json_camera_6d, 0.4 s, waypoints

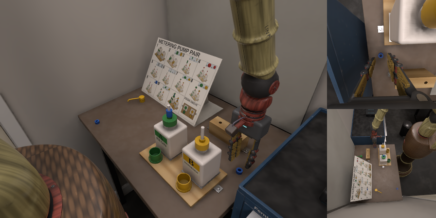R 249 156 667, 7 80 59, -62 -43 65, 39. Base. Camera 610, -8 -80 -59
{"arm": {"position": [0.249, 0.156, 0.667], "rotation": [-0.781, 0.411, -0.470, -0.621, -0.432, 0.654], "gripper": 0.039}, "base": [0.000, 0.000, 0.000]}

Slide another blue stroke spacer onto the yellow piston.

{"arm": {"position": [0.253, 0.183, 0.684], "rotation": [-0.779, 0.418, -0.467, -0.622, -0.426, 0.657], "gripper": 0.039}, "base": [0.000, 0.000, 0.000]}
